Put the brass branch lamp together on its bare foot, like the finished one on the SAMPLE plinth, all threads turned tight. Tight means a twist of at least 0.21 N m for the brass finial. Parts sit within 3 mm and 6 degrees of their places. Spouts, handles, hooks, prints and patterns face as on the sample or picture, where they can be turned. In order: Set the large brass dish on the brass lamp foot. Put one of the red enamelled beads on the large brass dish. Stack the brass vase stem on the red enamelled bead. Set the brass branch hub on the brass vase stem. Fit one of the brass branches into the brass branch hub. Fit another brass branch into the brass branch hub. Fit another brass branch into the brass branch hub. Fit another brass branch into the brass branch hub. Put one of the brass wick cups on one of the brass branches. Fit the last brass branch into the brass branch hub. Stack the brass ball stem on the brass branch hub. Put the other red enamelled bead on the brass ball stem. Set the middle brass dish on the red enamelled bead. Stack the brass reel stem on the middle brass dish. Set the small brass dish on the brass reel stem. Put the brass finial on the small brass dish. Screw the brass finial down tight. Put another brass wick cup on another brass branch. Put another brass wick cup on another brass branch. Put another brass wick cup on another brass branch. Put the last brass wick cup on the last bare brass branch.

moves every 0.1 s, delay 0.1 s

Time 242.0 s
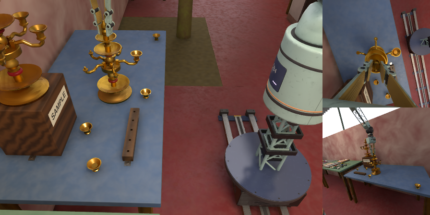C542 R442609497500600500587500451027e533451488

R500501500500539500500
R500500500500539500500
R499500500500539500500
R499500500500538500500
R499500500500538500500
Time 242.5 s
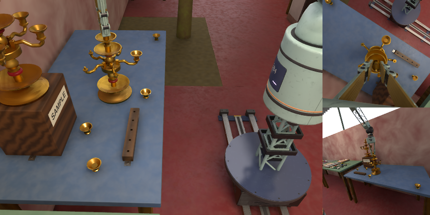C542 R442609497500600500530500405027e533451488

R499501500500539500500
R499501500500539500500
R499501500500539500500
R500501500500539500500
R500501500500539500500
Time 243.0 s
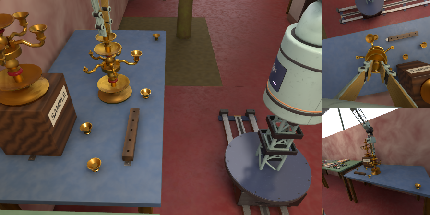C542 R442609497500600500457500410027e533451488

R500501500500538500500
R500500500500538500500
R500500500500539500500
R500500500500539500500
R500500500500539500500
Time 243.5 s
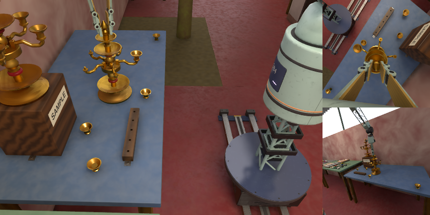C542 R442609497500600500407500464027e533451488

R500500500500539500500
R500500500500539500500
R500501500500538500500
R500501500500538500500
R500501500500539500500
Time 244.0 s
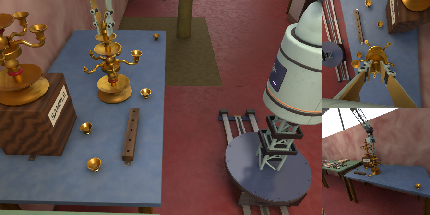C542 R442609497500600500407500538027e533451488

R500501500500539500500
R500501500500539500500
R500501500500539500500
R500501500500535500500
R500501500500528500500
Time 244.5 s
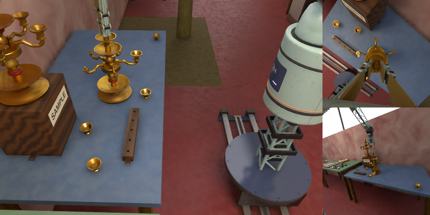C542 R442609497500600500459500591027e533451488

R500500500500518500500
hold
hold
R500500500500500500512
hold
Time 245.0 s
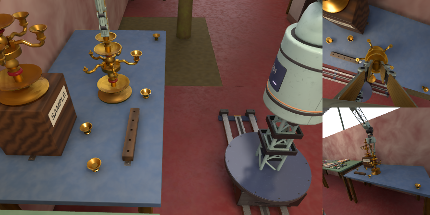C542 R442610497500600500486500599027e533451488

hold
hold
hold
R500500500500492500500
R500500500500481500500
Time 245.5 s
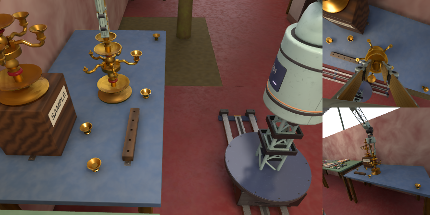C542 R442610497500600500486500599039e533451488

R500500500500472500500
R500500500500465500500
R500500500500462500500
R500500500500461500500
R500500500500461500500
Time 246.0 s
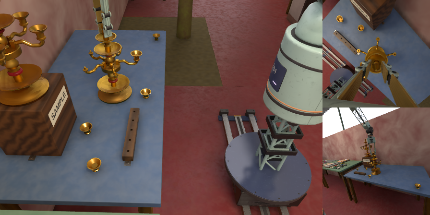C542 R442610497500600500436500577039e533451488

R500501500500461500500
R500501500500462500500
R500500500500462500500
R500499500500461500500
R500500500500461500500
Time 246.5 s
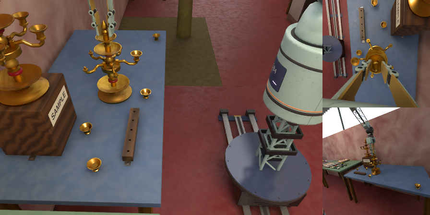C542 R442610497500600500401500512039e533451488

R500500500500461500500
R500500500500462500500
R500500500500462500500
R500500500500461500500
R500500500500461500500
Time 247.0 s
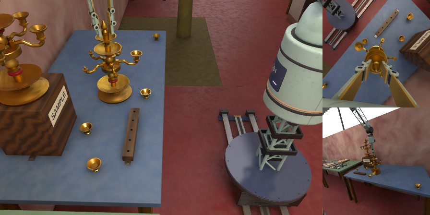C542 R442610497500600500419500441039e533451488

R500500500501462500500
R500500500500461500500
R500500500500461500500
R500500501500462500500
R500500499500462500500
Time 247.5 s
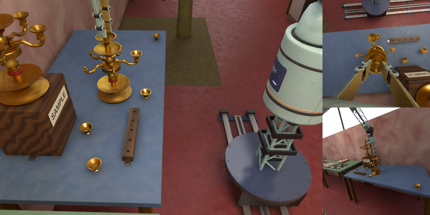C542 R442610497500600500483500402039e533451488

R500500500500461500500
R500500500500461500500
R499500500500461500500
R500500500500461500500
R500500500500462500500
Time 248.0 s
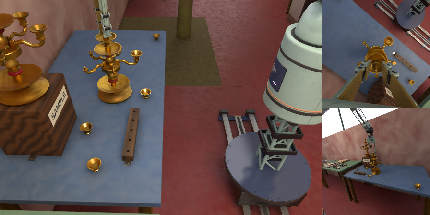C542 R442610497500600500561500421039e533451488

R500500500500462500500
R500500500500462500500
R500500500500461500500
R500500500500461500500
R500500500500461500500
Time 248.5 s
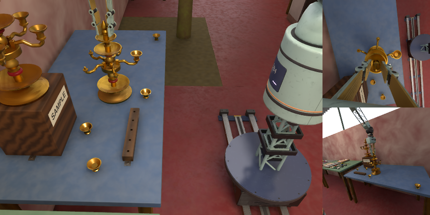C542 R442610497500600500597500476039e533451488

R500500500500462500500
R500500500500462500500
R500500500500461500500
R500500500500462500500
R500500500500467500500
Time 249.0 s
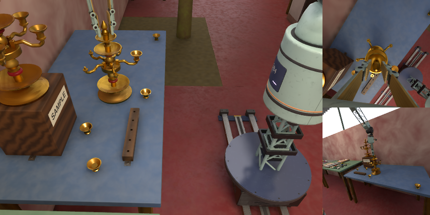C542 R442610497500600500587500550039e533451487

R500500500500473500500
R500500500500484500500
hold
hold
R500500500500501500461
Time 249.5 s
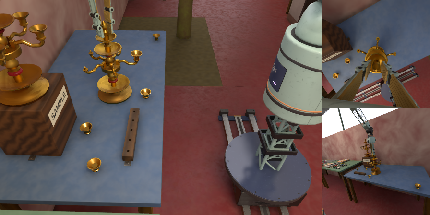C542 R442610497500600500560500580039e533451487

hold
hold
hold
hold
hold
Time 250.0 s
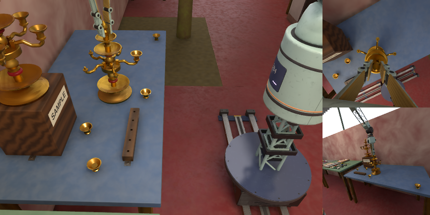C542 R442610497500600500560500580027e533451487

R500500500500501500500
R500500500500509500500
R500500500500520500500
R500500500500529500500
R500500500500536500500
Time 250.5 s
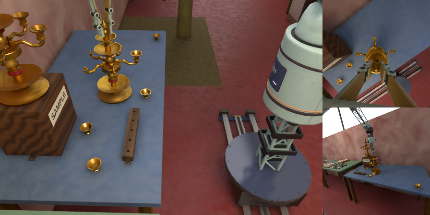C542 R442610497500600500576500565027e533451487

R500500500500538500500
R500500500500538500500
R500500500500539500500
R500500500500539500500
R500500500500539500500
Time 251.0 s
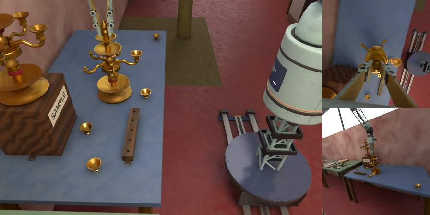C542 R442610497500600500599500489027e533451488

R500500500500539500500
R500500500500539500500
R500500500500539500500
R500500500500539500500
R499500500500539500500
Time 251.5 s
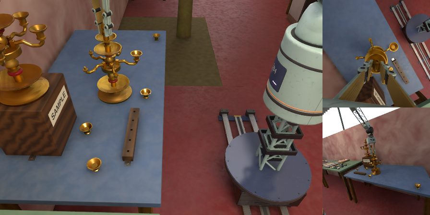C542 R442610497500600500570500429027e533451488

R499500500500539500500
R499500500500539500500
R499500500500538500500
R499500500500538500500
R499500500500539501500
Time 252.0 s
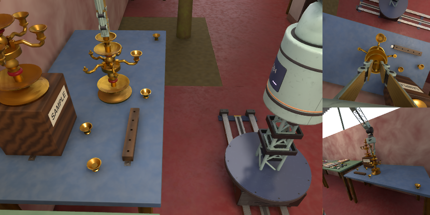C542 R442610497500600500503500400027e533451488

R499500500500539501500
R499500500500539500500
R499500500500539500500
R499500500500534500500
R500500500500527501500
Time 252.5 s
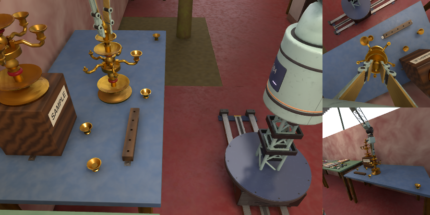C542 R442610497500600500435500424027e533451487

R500500500500516501500
hold
hold
R499500500499506500500
R499500500500511500500
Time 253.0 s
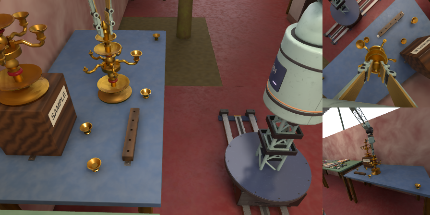C542 R442610497500600500421500438027e533451487

R500500500500513500500
R500499500500512500500
R500499500500508500500
hold
hold
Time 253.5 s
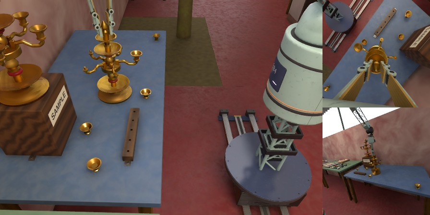C542 R442610497500600500412500452028e533451488

hold
hold
hold
R500498500
hold
hold
R500498500500501500521
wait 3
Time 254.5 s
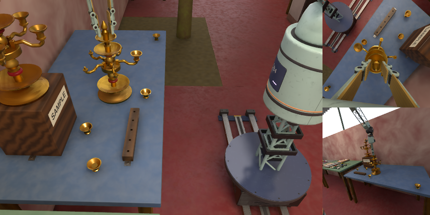C542 R442609497500600500412500453048e533451487

hold
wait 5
R500501500
hold
R500501500
hold
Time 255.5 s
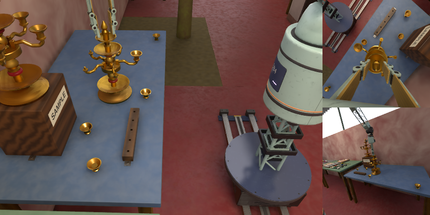C542 R442610497500600500412500453050e533451488

hold
R500493500
R500485500
R500478500
R500476499
R502478496
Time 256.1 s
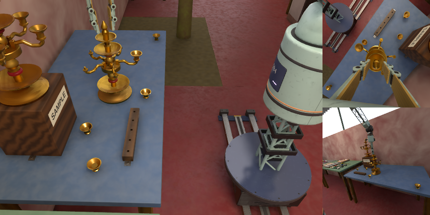C542 R442604497500600500412500453050e535448487

R505483491500499500500
R509495478500498499500
R513506465501497499500
R512517452501496500500
R508525443501494500504
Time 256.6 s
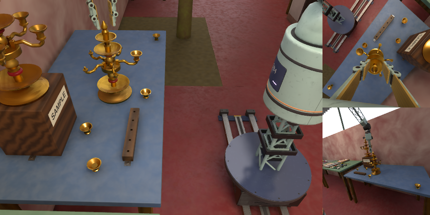C542 R445598488500600501413500451050e540444482

R504531440500493500500
R502534441500493501511
R501534442499494502500
R499536442499494502507
R497537443499493502500
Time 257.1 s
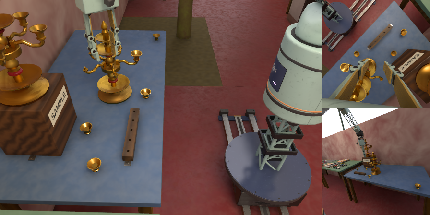C542 R448615456498600503419500441061e535450462

R497537443498493502505
R495537444498493501500
R493538445498493501500
R492540445498494500500
R491540445498494500500
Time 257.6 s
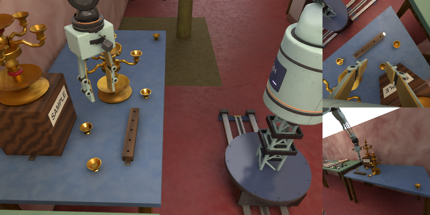C542 R446636424497600503428500431072e525464442

R490541446498494500500
R490542447497494500500
R490541452497495500500
R491539460498496500500
R493533471498497501500
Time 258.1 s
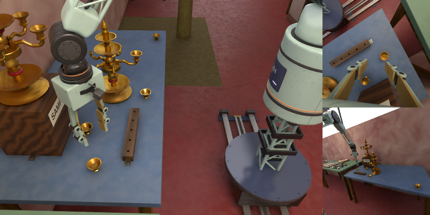C542 R441659395500600502436502423073e516488423

R495526482497498501500
R497516492
R499510498
R499504501
R499501501499500501500
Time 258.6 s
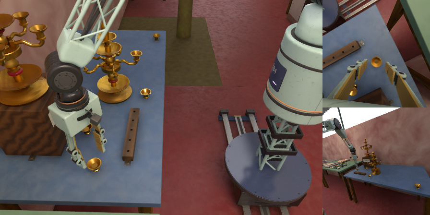C542 R439671386501600501439501421073e512500416

hold
hold
R500508500
R500516500
R500522499
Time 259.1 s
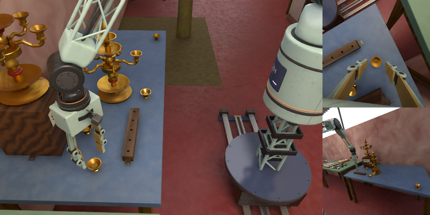C542 R439673386500600500439500421072e512501417

R501522500
R500517500
R500511500
hold
hold
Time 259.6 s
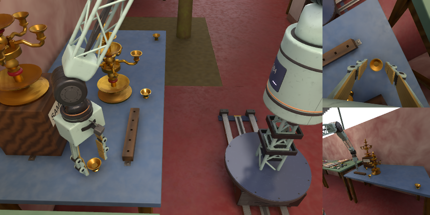C542 R439683386500600500439500421073e509508415

hold
R500500500
R500501500500500500460
R500500500500500500460
R500500500500500500460
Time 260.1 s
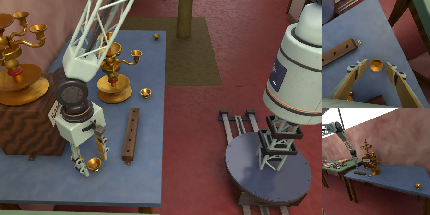C542 R439683386500600500439500421066e509508415

R500500500500500500460
R500500500500500500460
R500500500500500500490
R500500500500500500490
R500500500500500500490
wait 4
R500493500
R500485501
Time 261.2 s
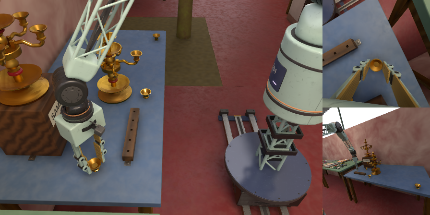C542 R439683386500600500439500421050e509508415

R502476509500501500500
R504471519500502500500
R507464533500504500500
R510460546501507500500
R511459553501508499500
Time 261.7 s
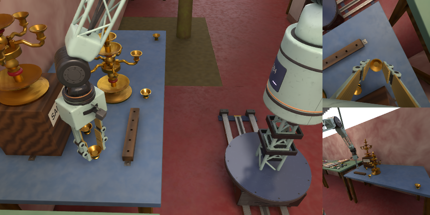C542 R441669394498600499436498423050e513494422

R511460556501508499500
R510462557501508499500
R511463557501508498500
R510464558502508498500
R509464559502508498500
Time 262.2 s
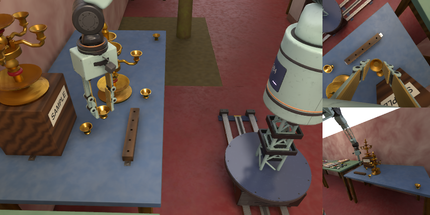C542 R447648424496600499425496434050e521470443

R508465560501509498500
R507466560501509497500
R505472556501508497500
R504479550501507497500
R503490539502506498500
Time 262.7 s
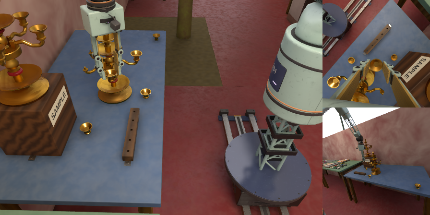C542 R451629456498600498415497447050e529455464

R502500527502505498500
R501505514
R500506505
R500505501
hold
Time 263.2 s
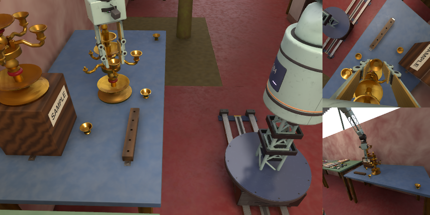C542 R453628469500600499412500453050e529454472

hold
hold
R500503500
R500507500
R500508500
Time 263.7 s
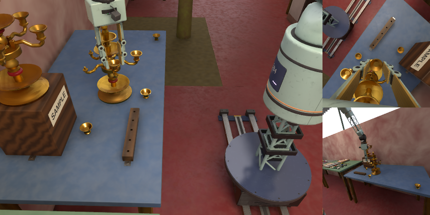C542 R453629469500600500412500453050e529455471

R500506500
R500504500
R500504500
hold
R500501500
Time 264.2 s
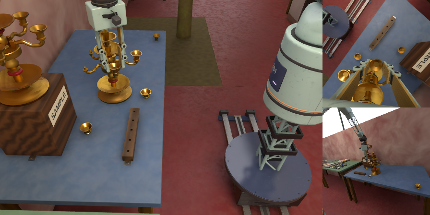C542 R452633469500600500412500453050e527457471

hold
hold
R500501500
R500503500
R500504500
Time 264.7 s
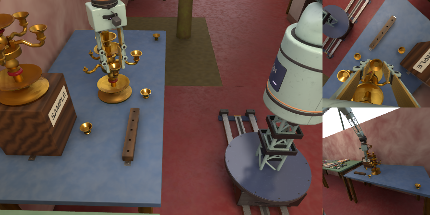C542 R452634469500600500412500453050e527457471

R500503500
R500502500
hold
hold
R500500500500500500518
hold
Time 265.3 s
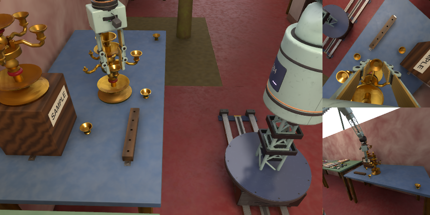C542 R452635469500600500412500453050e526458471

hold
hold
hold
hold
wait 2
R500493500
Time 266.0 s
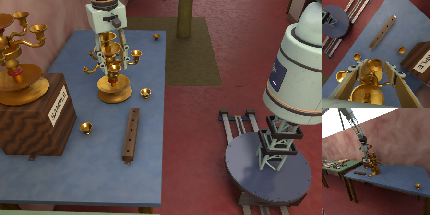C542 R452635469500600500412500453068e526458471

R500486499
R500480497500499500500
R496478493501497501500
R489480481504492502500
R483486468508487503503
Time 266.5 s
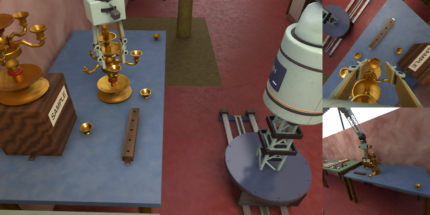C542 R451626467499600501414499449068e530454470

R475500456509483504503
R471513451509481506505
R470531454507481508500
R472546460504482509500
R475556469502484509500
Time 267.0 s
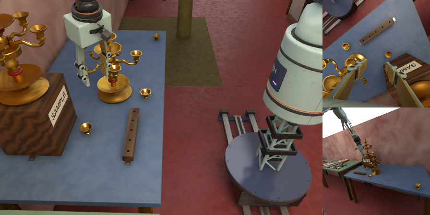C542 R437633443487598513435502424073e527460450

R477561476501485508500
R478558482500487506500
R478553485500490503500
R482543490500493502500
R488532495500496502500
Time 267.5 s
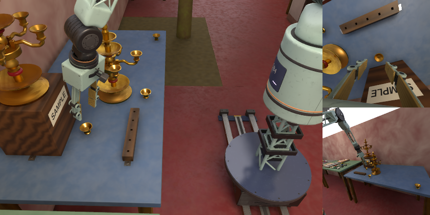C542 R425663432478597512454501411073e513484440

R494519498499498502500
R497511499499499501500
hold
R500502501
hold
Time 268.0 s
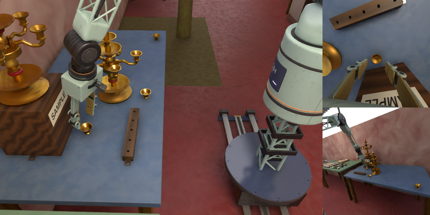C542 R422671431477597512456501410073e508493438

hold
hold
R500508500
R500516500
R499522500
